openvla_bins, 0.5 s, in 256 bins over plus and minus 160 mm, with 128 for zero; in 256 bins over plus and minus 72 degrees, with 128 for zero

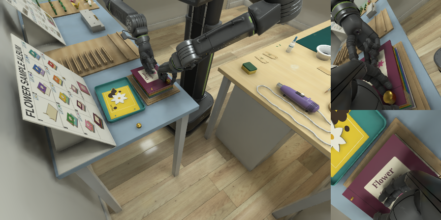R -58 -175 773, 49 79 -37, -12 48 87, 18, tips 13 24 104, 20 55 105, 5 55 105, -8 34 56, -18 33 50. L 13 -125 766, 1 65 76, 75 50 -43, 25, tips 13 -21 105, 20 -60 105, 5 -58 105, -8 -34 51, -18 -33 47. Base. Camera 1368, 1 -64 -77

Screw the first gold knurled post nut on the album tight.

128 128 128 128 128 128 69 128 128 128 128 128 128 128 128 128 128 128 128 128 128 128 128 127 129 128 82 72 89 128 128 128 128 128 129 128 127 128 128 128 130 128 128 130 128 128 128
